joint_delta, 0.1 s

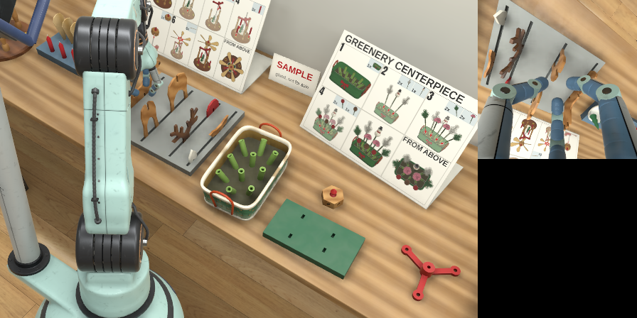R joints -35 14 98 -7 61 -52, 379 267 184, -1 0 -100, 0 100 0, 29, tips 0 -23 147, 20 11 147, -19 11 147. Torso joints 220. Base. Camera -354 -501 1161, 53 34 -78, 55 -84 0

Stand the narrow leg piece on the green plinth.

R499509508499484503501t500499500i500500499m500500500
